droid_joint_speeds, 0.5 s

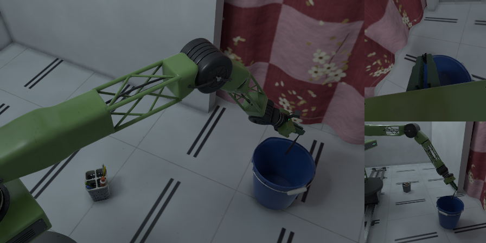R joints 10 84 63 -124 30 -34, 1179 -293 446, 63 -53 -57, -64 -77 0, 9. Torso joints 538. Base. Camera 139 -670 1615, 45 49 -74, 73 -68 0

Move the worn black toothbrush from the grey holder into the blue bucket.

[0.01, 0.17, -0.15, -0.05, 0.01, 0.05, 1.00, 0.000, 0.000, 0.000, 0.000]
